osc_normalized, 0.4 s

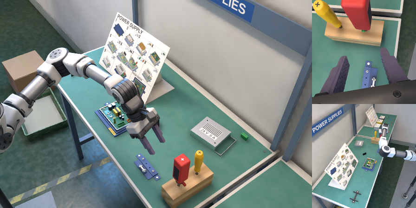R 716 -273 219, 25 -49 -83, -90 -44 0, 52. Base. Camera 374 -879 1094, 35 62 -70, 87 -49 0

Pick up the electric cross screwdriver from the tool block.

[0.074, -0.372, 0.226, 0.344, 0.137, -0.210, -0.20, 0.000, 0.000, 0.000]
